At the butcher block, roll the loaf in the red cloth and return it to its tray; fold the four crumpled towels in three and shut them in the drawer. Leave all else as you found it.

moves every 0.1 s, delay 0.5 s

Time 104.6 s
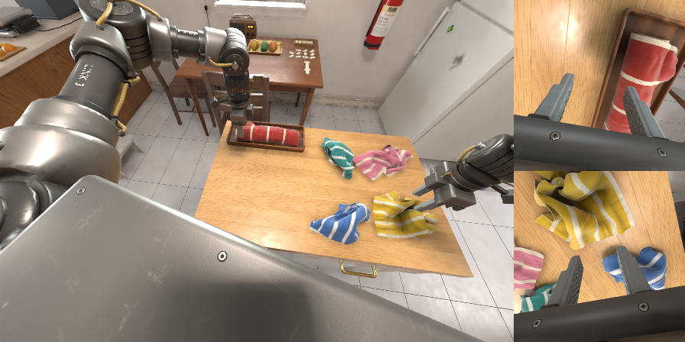C558 R621621299500600500463500407042e646525250 L485625378501600508514492599060e432535354

B496500518
B494500529
R498499500 L498500499 B492500538
R498499501 L497500500 B490500546
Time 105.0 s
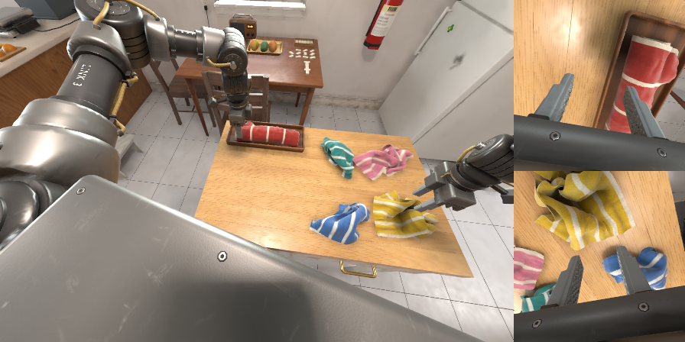C558 R621621298500600500463500407042e646525249 L485625378500600507514493599060e431535354

B488499555
R499499500 B487499561
L499499499 B485499567
R499500500 L499500499 B484499572
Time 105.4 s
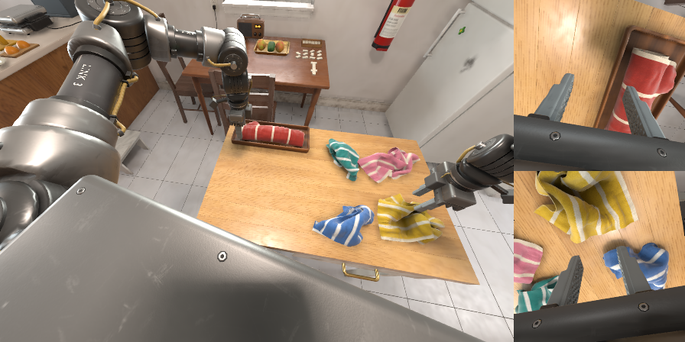C558 R621621299500600500463500407043e645525251 L485625378500600507514493599060e428535353

R499500500 B483499578
L499500499500499499500 B482499582
B481499584
L499499499 B481499585
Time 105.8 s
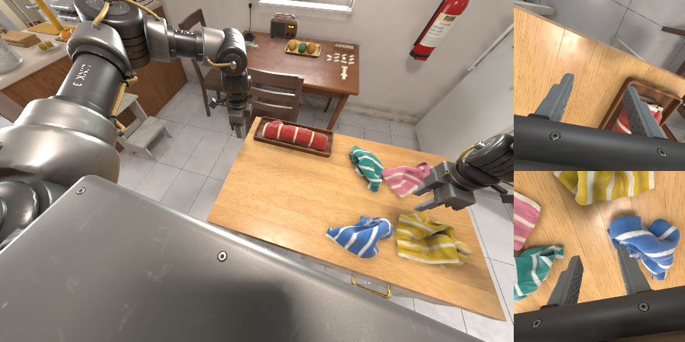C558 R621621299500600500463500407043e646525250 L484625378500600507514493599060e431535354

B482498586
B482498584
B482498582
L500500500 B483499578
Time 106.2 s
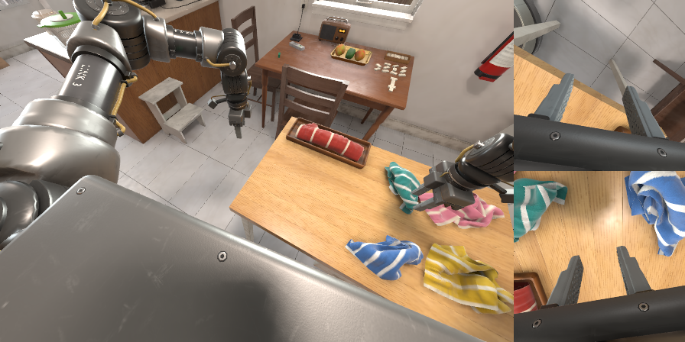C558 R620621299500600500463500407043e646525250 L484625378501600507514493599060e430535354

B484499573
B485499567
B486499562
R501500499 L501500500 B488499555
